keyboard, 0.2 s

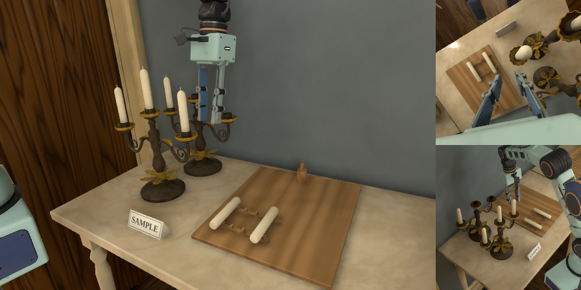R -35 185 685, -13 98 -12, -69 -1 72, 37. Camera 428, -3 37 93, 100 8 0

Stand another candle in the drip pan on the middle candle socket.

> d12 f16 s34 k6 q3 j5
